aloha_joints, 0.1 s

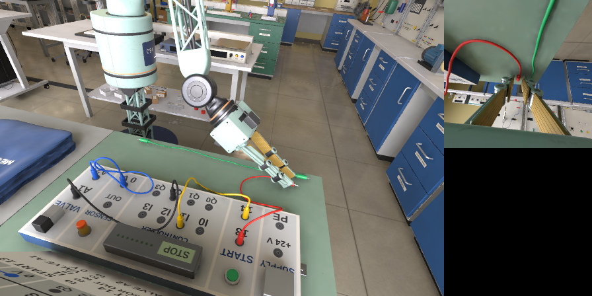R joints 46 70 87 126 38 24, 898 -652 827, 81 -11 -58, 14 99 0, 24. Torso joints 226. Camera 808 -1166 1279, -15 78 -61, 97 25 8
[0.801, 1.217, 1.513, 2.193, 0.664, 0.413, 0.13, 0.226]

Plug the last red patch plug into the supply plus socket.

[0.799, 1.222, 1.513, 2.208, 0.665, 0.400, 0.13, 0.226]
